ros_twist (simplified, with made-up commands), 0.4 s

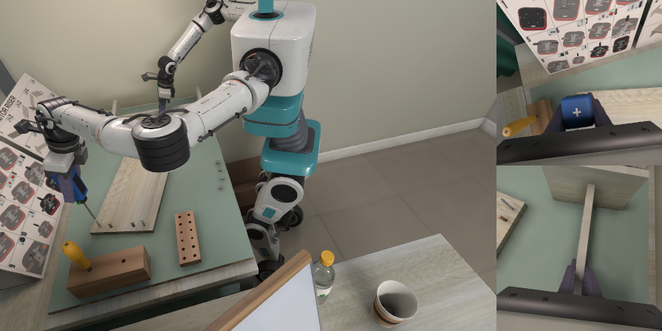R 597 -104 799, 30 17 -94, 50 -87 0, 16. L 511 493 966, 29 11 -95, 34 -94 0, 42. Base. Camera -105 863 1534, 20 -69 -69, -97 -25 -4

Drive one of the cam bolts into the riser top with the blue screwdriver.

right_twist: {linear: {x: 0.000, y: 0.000, z: 0.000}, angular: {x: 0.00, y: 0.00, z: 0.00}}
right_gripper: {position: 0.000}
left_twist: {linear: {x: -0.002, y: 0.001, z: -0.013}, angular: {x: 0.00, y: 0.00, z: 0.00}}
left_gripper: {position: 0.032}
cmd_vel: {linear: {x: 0.000, y: 0.000}, angular: {z: 0.000}}
